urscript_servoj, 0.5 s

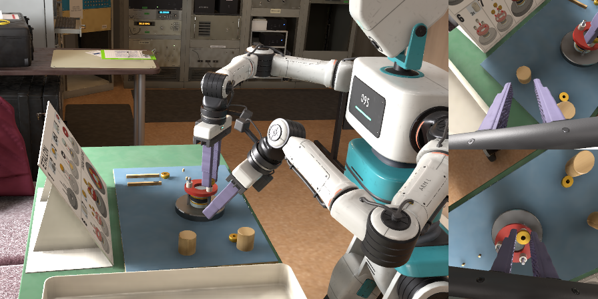R joints 92 28 -91 90 -89 90 -85, 493 -114 116, 0 0 -100, 55 84 0, 25. L joints 67 46 -63 120 -119 76 34, 508 104 151, 47 -33 -82, -57 -82 0, 41. Torso joints 360. Base. Camera 689 1236 766, -16 -91 -38, -99 14 7
servoj([1.6057, 0.4858, -1.5861, 1.5676, -1.5447, 1.5733, -1.4791]) # right
rq_move(205) # right
servoj([1.1698, 0.8057, -1.1072, 2.0918, -2.0699, 1.3300, 0.5898]) # left
rq_move(173) # left
set_torso([0.360])
set_base([0.000, 0.000, 0.0000])

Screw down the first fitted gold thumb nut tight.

servoj([1.6147, 0.4866, -1.6000, 1.5674, -1.5324, 1.5608, -0.4288]) # right
rq_move(229) # right
servoj([1.1705, 0.8060, -1.1063, 2.0909, -2.0679, 1.3304, 0.5890]) # left
set_base([0.000, 0.000, 0.0002])
